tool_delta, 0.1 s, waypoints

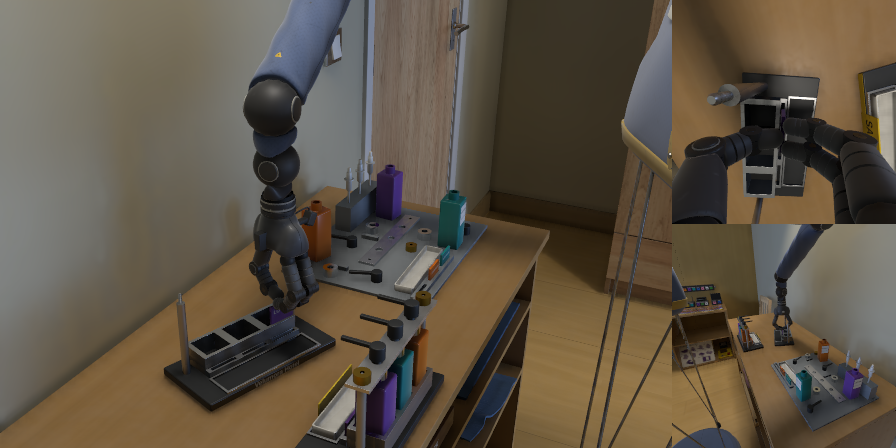R -90 742 1228, 1 100 0, 69 -1 -72, 0, tips 0 -12 159, 15 8 160, -15 8 160. Base. Camera 841, 0 43 90, 100 -1 0

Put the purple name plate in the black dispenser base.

R503498516500500500501t500506497i500495498m500495498 B500500500
